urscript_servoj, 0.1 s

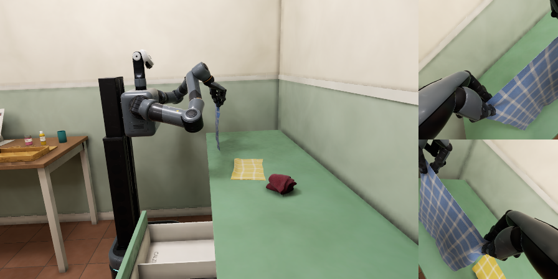R joints 65 43 -32 129 60 -108 59, 489 -31 1115, 1 0 -100, 95 32 1, 0, tips 16 41 124, 24 51 125, 6 47 125, -14 43 56. L joints 40 74 -8 135 75 -96 50, 492 218 1109, 0 1 -100, -99 15 0, 0, tips 17 -38 124, 24 -53 126, 6 -49 125, -14 -43 56. Torso joints 590. Base. Camera 366 -1622 1338, 4 96 -26, 100 -5 -4
servoj([1.1281, 0.7425, -0.5589, 2.2587, 1.0527, -1.8838, 1.0373]) # right
rq_move(255) # right
set_thumb([0.016, 0.041, 0.124]) # right
set_index([0.024, 0.051, 0.125]) # right
set_middle([0.006, 0.047, 0.125]) # right
set_ring([-0.014, 0.043, 0.056]) # right
servoj([0.7061, 1.2978, -0.1391, 2.3627, 1.3148, -1.6710, 0.8674]) # left
rq_move(255) # left
set_thumb([0.017, -0.038, 0.124]) # left
set_index([0.024, -0.053, 0.126]) # left
set_middle([0.006, -0.049, 0.125]) # left
set_ring([-0.014, -0.043, 0.056]) # left
set_torso([0.590])
set_base([0.000, 0.000, 0.0000])

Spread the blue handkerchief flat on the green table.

servoj([1.1277, 0.7560, -0.5699, 2.2539, 1.0540, -1.8633, 1.0350]) # right
set_thumb([0.020, 0.064, 0.115]) # right
set_index([0.023, 0.038, 0.120]) # right
set_middle([0.006, 0.037, 0.119]) # right
set_ring([-0.013, 0.043, 0.056]) # right
servoj([0.7077, 1.2937, -0.1533, 2.3565, 1.3025, -1.6639, 0.8644]) # left
set_thumb([0.020, -0.062, 0.115]) # left
set_index([0.023, -0.037, 0.119]) # left
set_middle([0.006, -0.040, 0.120]) # left
set_ring([-0.013, -0.042, 0.056]) # left
set_base([0.000, 0.000, -0.0001])
